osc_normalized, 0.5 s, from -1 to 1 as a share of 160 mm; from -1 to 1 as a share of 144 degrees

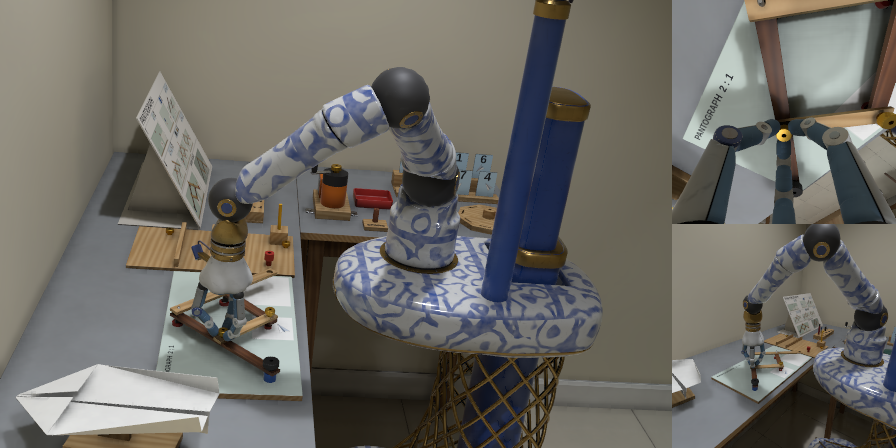R 442 212 57, 0 -1 -100, -99 -13 0, 13, tips 0 -14 145, 11 8 146, -14 8 146. Base. Camera 421 1538 862, -11 -91 -40, -99 7 10

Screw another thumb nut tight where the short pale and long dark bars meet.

[0.000, 0.000, 0.000, 0.000, 0.000, 0.000, 0.68, 0.000, -0.082, 0.028, 0.102, 0.058, 0.042, -0.116, 0.061, 0.045, 0.000, 0.000, 0.000]
